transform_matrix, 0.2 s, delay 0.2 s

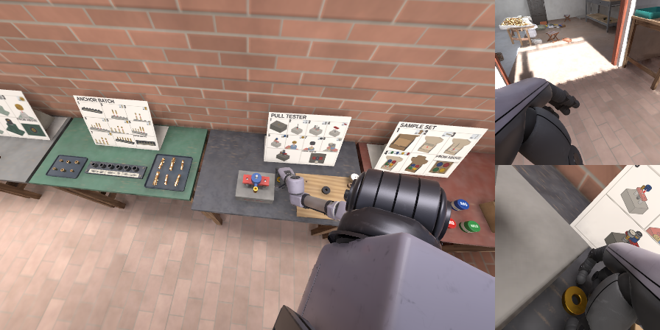R 232 -489 780, 0 0 -100, 64 -77 0, 28, tips 15 17 108, 24 76 109, 5 44 75, -11 40 66, -27 38 60. L 231 327 981, 50 12 -86, 35 -93 7, 96, tips 15 12 123, 26 -105 124, 5 -106 125, -16 -106 122, -40 -102 103. Base. Head -59 63. Camera 192 -54 1748, 23 -39 -89, -86 -51 0
right matrix: 0.767 0.642 0.004 0.232 0.642 -0.767 0.000 -0.489 0.003 0.003 -1.000 0.780; gripper: 0.028; thumb: 0.015 0.017 0.108; index: 0.024 0.076 0.109; middle: 0.005 0.044 0.075; ring: -0.011 0.040 0.066; little: -0.027 0.038 0.060
left matrix: 0.792 0.347 0.502 0.231 0.334 -0.935 0.121 0.327 0.511 0.072 -0.856 0.981; gripper: 0.096; thumb: 0.015 0.012 0.123; index: 0.026 -0.105 0.124; middle: 0.005 -0.106 0.125; ring: -0.016 -0.106 0.122; little: -0.040 -0.102 0.103
base: 0.000 0.000 0.000
head: -1.032 1.102

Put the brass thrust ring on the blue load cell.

right matrix: 0.767 0.641 0.005 0.232 0.641 -0.767 -0.001 -0.489 0.003 0.004 -1.000 0.776; gripper: 0.024; thumb: 0.015 0.021 0.109; index: 0.023 0.073 0.110
left matrix: 0.792 0.347 0.502 0.231 0.334 -0.935 0.120 0.327 0.511 0.072 -0.856 0.981
head: -1.030 1.102
